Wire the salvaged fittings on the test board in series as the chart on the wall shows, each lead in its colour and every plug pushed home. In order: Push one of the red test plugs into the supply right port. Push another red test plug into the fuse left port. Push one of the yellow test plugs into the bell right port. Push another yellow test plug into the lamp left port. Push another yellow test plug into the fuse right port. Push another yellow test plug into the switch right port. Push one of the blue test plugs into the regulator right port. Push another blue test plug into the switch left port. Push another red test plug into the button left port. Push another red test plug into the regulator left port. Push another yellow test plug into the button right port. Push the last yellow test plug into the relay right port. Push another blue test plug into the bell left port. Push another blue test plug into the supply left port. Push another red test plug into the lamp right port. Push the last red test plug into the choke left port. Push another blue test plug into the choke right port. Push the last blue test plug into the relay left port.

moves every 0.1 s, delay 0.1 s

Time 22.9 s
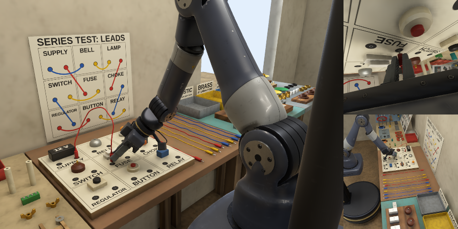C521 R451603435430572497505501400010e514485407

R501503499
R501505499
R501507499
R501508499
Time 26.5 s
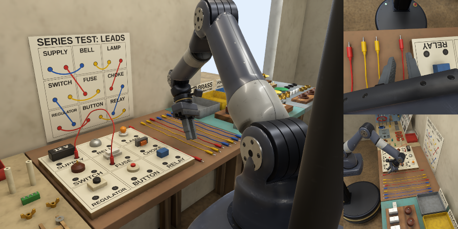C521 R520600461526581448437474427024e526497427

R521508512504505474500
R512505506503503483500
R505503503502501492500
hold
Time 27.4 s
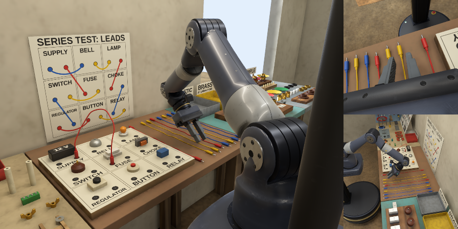C521 R528604466549570449427500431024e521509434

R516517487500501500500
R512515489
R508511493
R505506496
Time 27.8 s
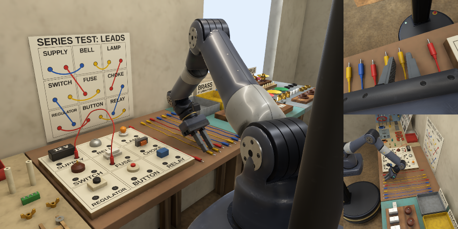C521 R534611461549570448427500432024e524509435

R502502497
hold
R500500500
R501500500500500500476
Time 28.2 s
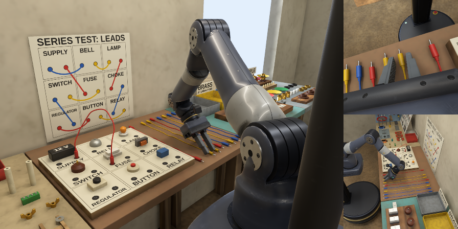C521 R535612460549570448427500432024e524509435

hold
hold
hold
hold
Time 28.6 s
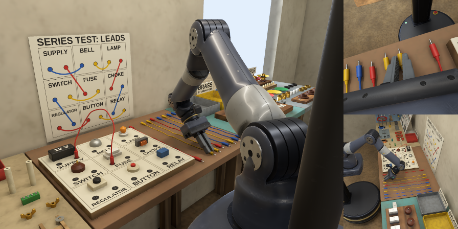C521 R535612461549570448427500432010e524509436

hold
R499495499501500502500
R497490499502500506500
R492483499504500514500
R485476498506500522500
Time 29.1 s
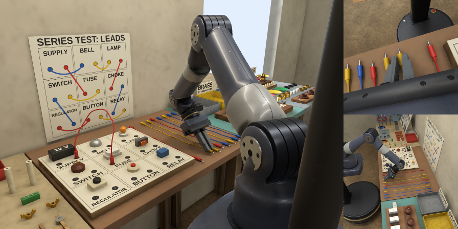C521 R534610460544574449427497432010e525506434

R473469497511499531500
R461464497515498538500
R449462498520496541500
R440465500522494540500
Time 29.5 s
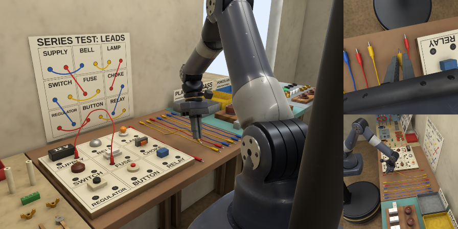C521 R520596460503594467436477427010e533488420

R433470501523493537500
R429476502523493533500
R427485504522493528500
R428495504519494523500
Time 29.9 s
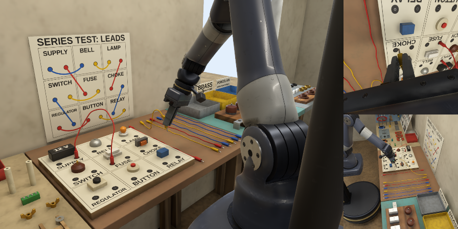C521 R491584461456590498457477413010e536476403

R430506505516495518500
R433515505514495513500
R439523505512496509500
R445527505509497507500
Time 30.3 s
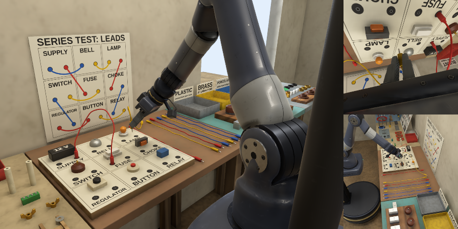C521 R461588464437576513468490406010e526479405

R456526503507498504500
R468522502505499502500
R480515501
R489509500501499501500
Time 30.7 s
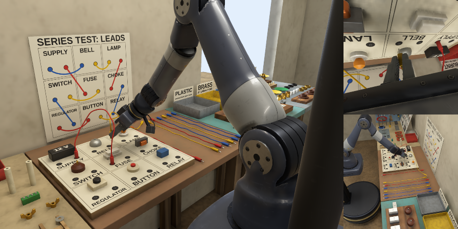C521 R444599466433572519471498404010e514489412

R496504500
R499501499
hold
hold
R501502499
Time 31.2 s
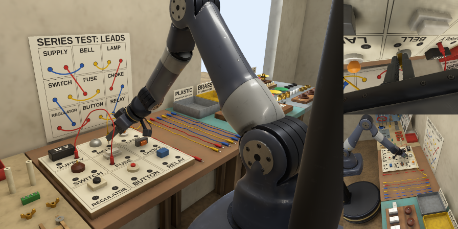C521 R442600466432571519472498404010e511491413

R501505499501500500500
R501506500
R501505500
R501504500
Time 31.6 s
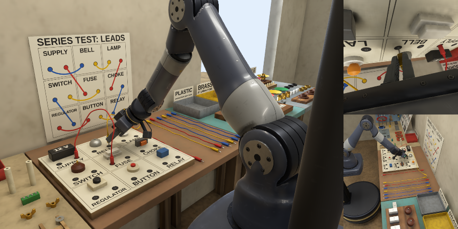C521 R442602466432571519472499404010e511492414

R501504499
R501507499
R501509499
R501509499
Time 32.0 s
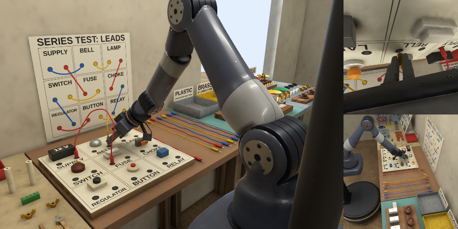C521 R442604466432571519472499404010e510493415

R501509499
R501508499
R501505499
R501501499
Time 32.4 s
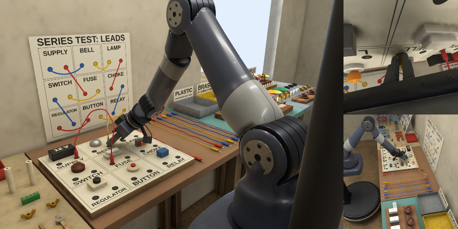C521 R442606466432570520472499404010e509494416

R501498499
hold
R501497499
hold
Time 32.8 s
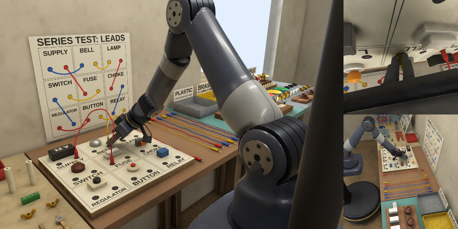C521 R442606466432571519472499404010e509494415

hold
hold
R501499499
R501501499500500501515
R501501499500500501514
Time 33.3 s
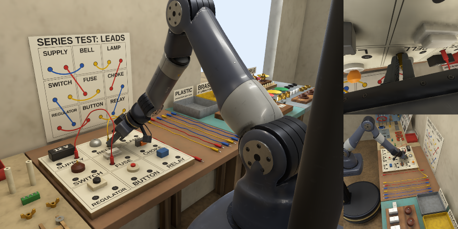C521 R442606466433571519472499404010e509494415

hold
hold
R502499499
R504495499
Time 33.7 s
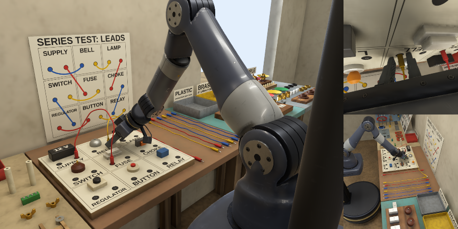C521 R442606466432571519472499404025e509494416

R508489498
R515481496
R523474495
R531467493
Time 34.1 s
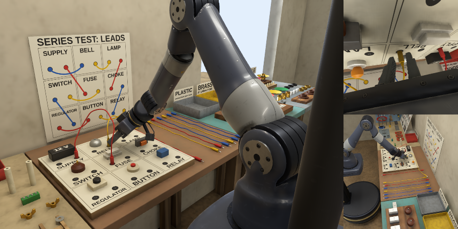C521 R445602465432571519472499404024e512491413

R537462491
R539460491502498498500
R536464493505494495500
R529473501510489491500
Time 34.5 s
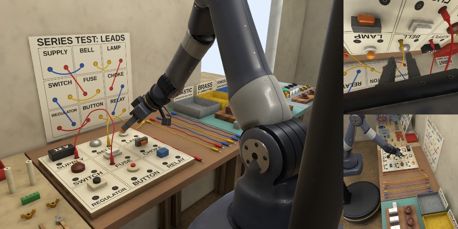C521 R460586462432571520472501404024e525479403

R520483511515485486500
R510492523520480480500
R503498533524476477500
R499501540526474475500
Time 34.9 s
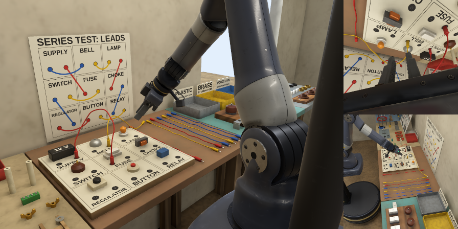C521 R469578466444580522497524403024e530474397

R497503543526474474500
R496503545526474473500
R495504546525474471500
R495505544524475470500
